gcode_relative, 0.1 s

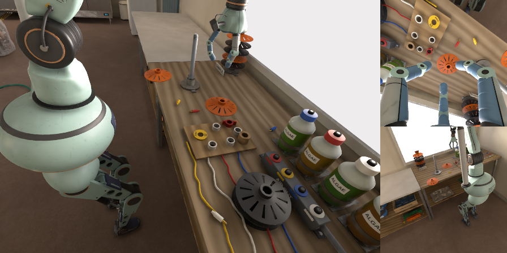R 449 -149 1079, 0 0 -100, 26 96 0, 56, tips 0 -36 147, 31 18 147, -31 18 146. Base. Camera 6 -614 1324, 44 60 -67, 85 -51 10

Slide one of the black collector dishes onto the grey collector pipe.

G91 G1 X-6.7 Y-25.6 Z-10.3 A0.0 B0.0 C0.0 S56.4
